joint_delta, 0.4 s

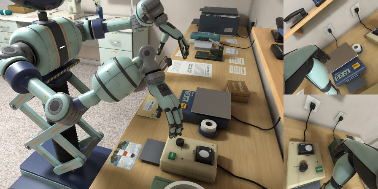R joints 74 22 -42 76 22 -109 58, 694 -252 166, -1 -1 -100, 78 -63 0, 88, tips 14 -5 124, 21 99 126, 4 98 126, -12 98 122. L joints 98 27 -68 90 -117 97 -123, 618 96 261, 0 0 -100, -100 0 0, 96, tips 15 12 123, 21 -106 124, 4 -106 125, -13 -107 122. Torso joints 242. Camera 799 -791 602, -29 80 -52, 94 34 0

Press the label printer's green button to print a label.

R500500500500500500500508t501495500i500506499m500506500r500506500
